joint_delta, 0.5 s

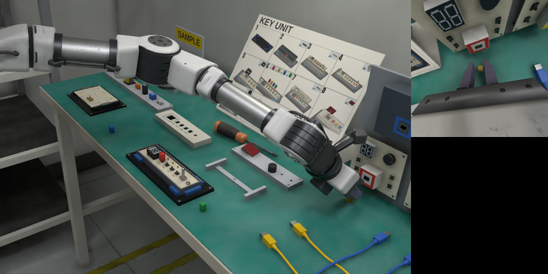R joints 16 82 98 63 139 70 -85, 828 -487 30, 69 -8 -72, -12 -99 0, 22. Torso joints 640. Base. Camera 101 -936 602, 52 70 -49, 81 -59 2

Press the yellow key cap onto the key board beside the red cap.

R505494502491504497496478 B500500500
